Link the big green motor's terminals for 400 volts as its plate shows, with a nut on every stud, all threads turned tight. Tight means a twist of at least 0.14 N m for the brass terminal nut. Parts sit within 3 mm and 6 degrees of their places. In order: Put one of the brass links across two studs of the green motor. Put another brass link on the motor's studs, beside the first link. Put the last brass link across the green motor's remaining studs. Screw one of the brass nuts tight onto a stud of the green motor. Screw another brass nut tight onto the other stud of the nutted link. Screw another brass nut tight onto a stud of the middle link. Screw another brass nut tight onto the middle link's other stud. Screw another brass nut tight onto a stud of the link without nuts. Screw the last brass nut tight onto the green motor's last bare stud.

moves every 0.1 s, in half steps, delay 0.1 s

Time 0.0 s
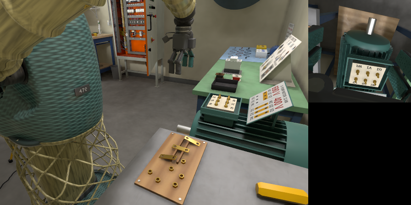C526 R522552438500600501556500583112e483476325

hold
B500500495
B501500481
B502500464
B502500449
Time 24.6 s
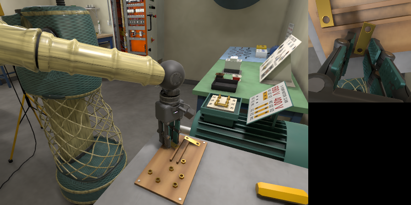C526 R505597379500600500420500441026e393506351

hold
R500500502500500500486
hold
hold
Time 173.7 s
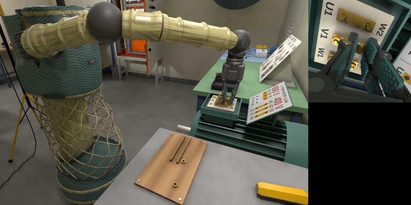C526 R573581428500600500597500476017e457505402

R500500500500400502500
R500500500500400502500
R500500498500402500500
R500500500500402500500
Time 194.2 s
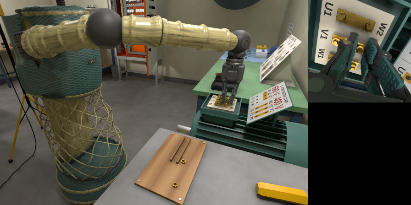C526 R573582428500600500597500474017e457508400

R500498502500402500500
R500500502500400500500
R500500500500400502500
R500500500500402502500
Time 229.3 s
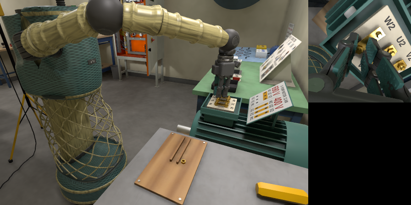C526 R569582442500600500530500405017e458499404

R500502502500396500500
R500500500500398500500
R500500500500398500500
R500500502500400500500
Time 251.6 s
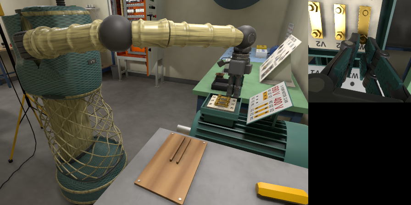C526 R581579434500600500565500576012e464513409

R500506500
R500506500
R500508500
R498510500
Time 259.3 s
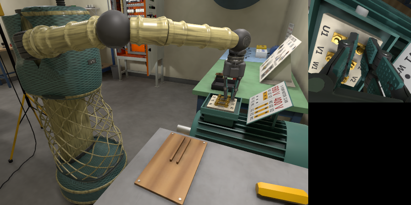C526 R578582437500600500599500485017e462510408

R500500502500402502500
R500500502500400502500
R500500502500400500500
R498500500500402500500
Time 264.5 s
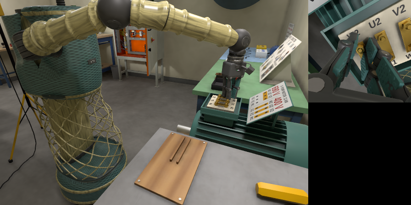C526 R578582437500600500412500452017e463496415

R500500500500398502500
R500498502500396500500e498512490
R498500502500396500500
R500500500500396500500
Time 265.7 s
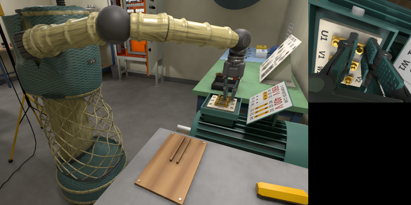C526 R578582437500600500596500472017e463507409

R500500500500402500500
R498500500500402500500
R498500502500400502500
R500500500500400502500
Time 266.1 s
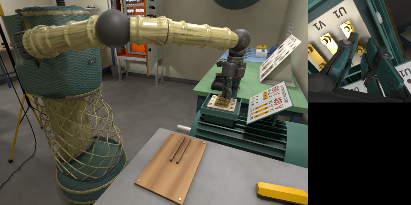C526 R578582437500600500589500546017e462509408

R500500500500400500500
R500498500500402500500
R500498500500416502500e500520498
R500500502500434502500
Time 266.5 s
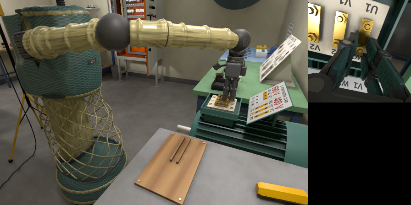C526 R578581437500600500543500590017e462511407

R500502502500458500500
hold
hold
R500500500500500500483
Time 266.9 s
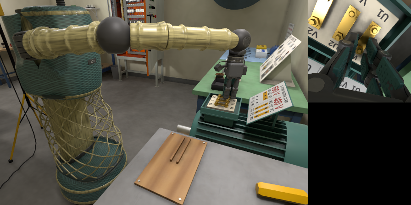C526 R578582437500600500519500598017e462513407

hold
hold
hold
hold
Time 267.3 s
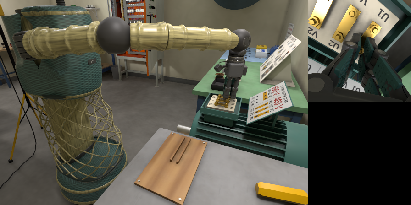C526 R578582437500600500519500598008e462514407

hold
R500498502500542500500
R500498502500584500500e500480506
R500498502500598500500
R500498500498598500500
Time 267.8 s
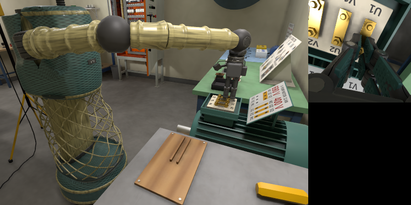C526 R578582437500600500549500587008e462512407

R500498500498598498500
R500498500500598498500
R500498500500600498500
R500498500500600500500
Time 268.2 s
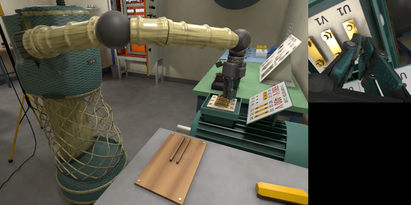C526 R578582437500600500598500520008e462509408

R500498500500598500500
R500498500500600498500
R500498500500598498500
R500498500500602500500
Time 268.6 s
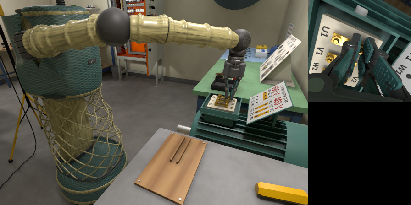C526 R578582437500600500585500447008e462506409

R500498500498604500500
R500498502498604498500
R500498502500604498500
R500498500500604500500e502480512
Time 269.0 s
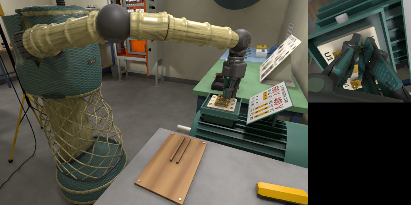C526 R578582437500600500532500405008e463504410

R500498500500604500500
R500498500498604498500
R500498500498604500500
R500498500500604500500
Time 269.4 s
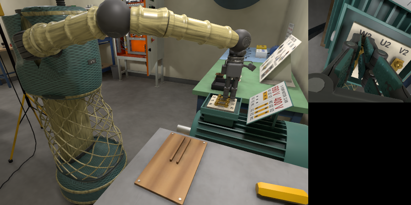C526 R578582437500600500454500411008e463500412

R500498500500604498500
R500498500498602498500
R500498500498604500500
R500498500500606500500
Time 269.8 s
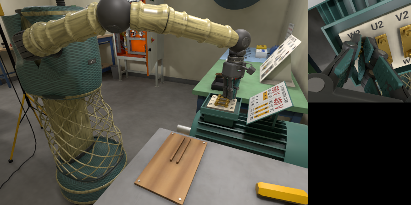C526 R578582437500600500405500470008e463497414

R500498500500604498500e504474518
R500498500500596498500
R500498500498576500500
R500498500498552500510
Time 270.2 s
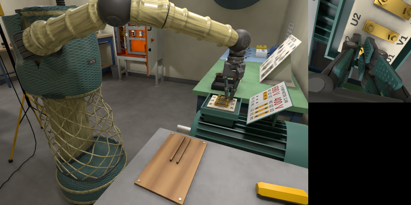C526 R578582437500600500415500552008e464492419

R500498500500526500509
hold
hold
R500498500500482500500
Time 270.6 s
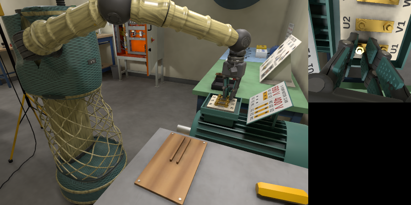C526 R578582437500600500425500566017e464491419

R500498502500442500500
R500500500500410500500
R498502500498398500500
R500500500500396500500
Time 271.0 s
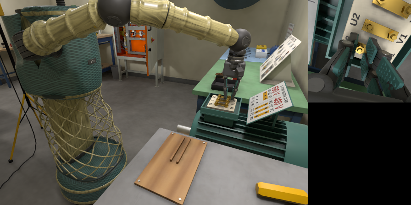C526 R578582437500600500403500523017e463494416

R500498502500396502500
R500500500500398502500
R500502502500396500500
R500500500500396500500
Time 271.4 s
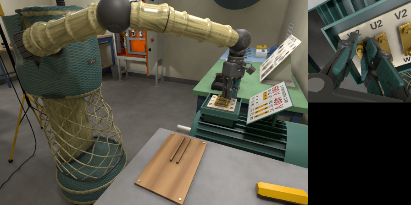C526 R578582437500600500416500446017e463499413

R498500500500396500500
R500500500500396500500
R500500500500398502500
R500498500500398502500
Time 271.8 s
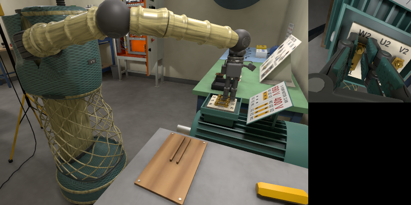C526 R578582437500600500480500402017e463502411

R500500502500398500500
R500500502500400500500
R500498502500400500500
R500500500500400500500
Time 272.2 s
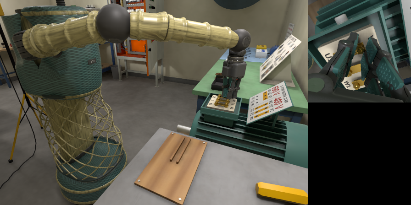C526 R578582437500600500555500416017e462506409

R500500500500402502500
R500500500500402502500
R500500500500400500500
R498500500500400500500
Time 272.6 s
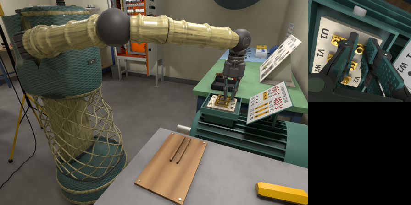C526 R578582437500600500597500477017e462509408

R498498500500402500500
R500500502500402502500
R502500500500402502500
R500502500500400500500
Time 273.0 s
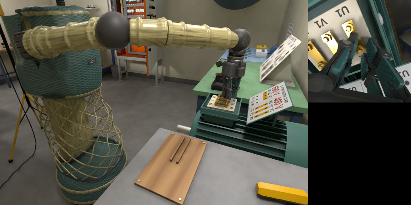C526 R578582437500600500586500551017e462511408

R500498500500400500500
R500498502500412500500e500518496
R500500502500430500500
R498502500500454500500
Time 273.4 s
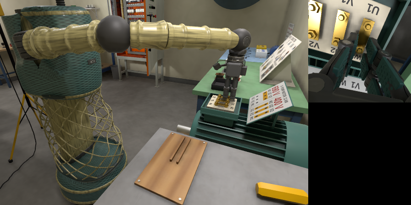C526 R578582437500600500533500594017e462514406

R500498500500480500500
hold
hold
R500500500498500500483
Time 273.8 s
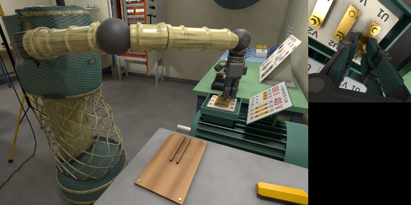C526 R578582437500600500519500598017e462514406

hold
hold
hold
hold
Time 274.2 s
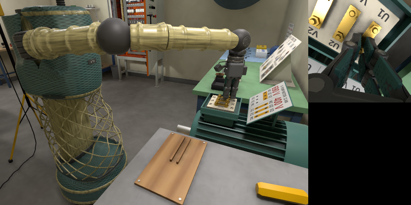C526 R578582437500600500519500598008e462514407

hold
R500498502500544500500
R500498502500586500500e498486504
R500498500500598498500
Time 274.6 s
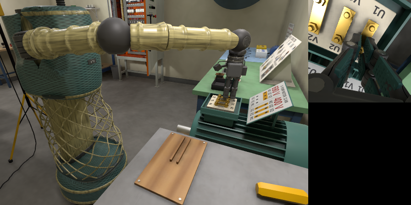C526 R578582437500600500541500591008e462514407

R500498500500598498500
R500498500500600498500
R500498500500598498500
R500498500500598498500
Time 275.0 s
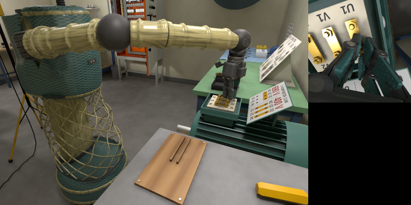C526 R578582437500600500596500530008e462511407

R500498500500598500500
R500498500500600500500
R500498502500600498500e500482504
R500498500500600498500
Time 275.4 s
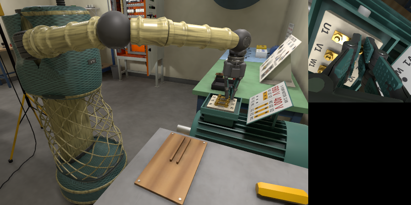C526 R578582437500600500590500455008e462508408

R500498500500598498500
R500498500500598500500
R500498500500600500500
R500498500498604498500
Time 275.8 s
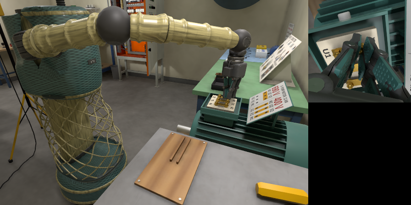C526 R578582437500600500534500406008e463506409

R500498500498606498500
R500498500500604500500
R500498500500604500500
R500498500500604498500
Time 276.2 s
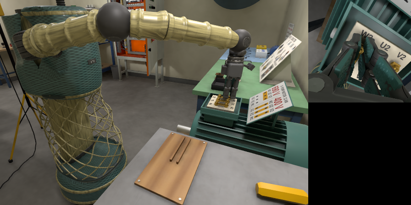C526 R578582437500600500466500406008e463503410

R500498500498604498500
R500498500498604500500e502476516
R500498500500604500500
R500498500500604500500
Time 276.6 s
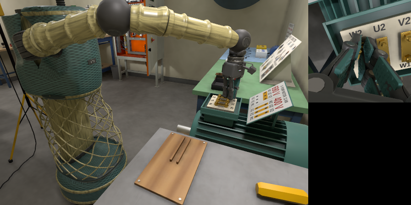C526 R578582437500600500409500459008e463500413

R500498500500604500500
R500498500498604498500
R500498500498598498500
R500498500500580500500
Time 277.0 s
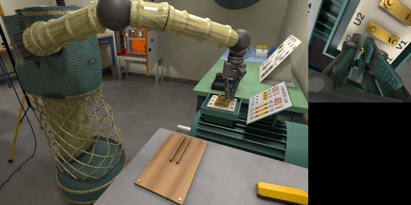C526 R578582437500600500410500544008e463495416

R500498500500554500510
R500498500500528500509
hold
hold
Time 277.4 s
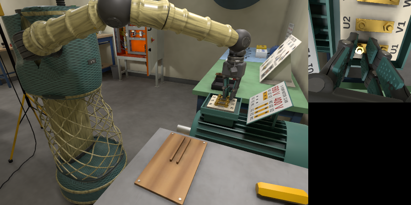C526 R578582437500600500425500566017e463494417

R500498502500486500500
R500498502500446500500
R500500500500412500500
R498502498500398500500
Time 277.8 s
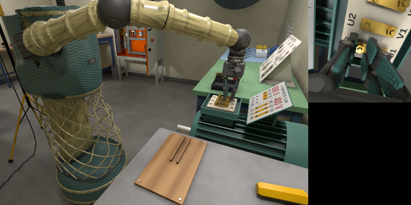C526 R578582437500600500406500534017e463495415

R498502500500396502500
R500500502500396502500
R502498502500396500500
R500500498500396500500
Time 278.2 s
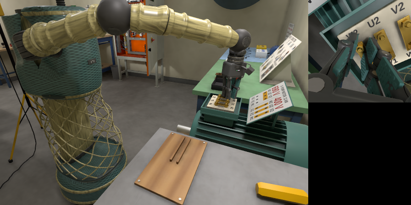C526 R578582437500600500410500456017e463500413

R498502500500396500500
R500500500500396500500
R500498500500396500500
R500500502500398500500
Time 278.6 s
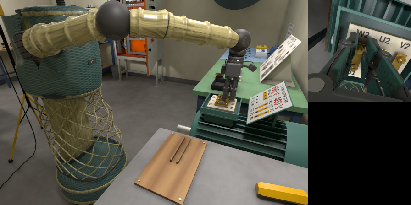C526 R578582437500600500469500405017e463503410

R500500502500396500500
R500498502500398502500
R500498500500400502500
R500500500500400500500
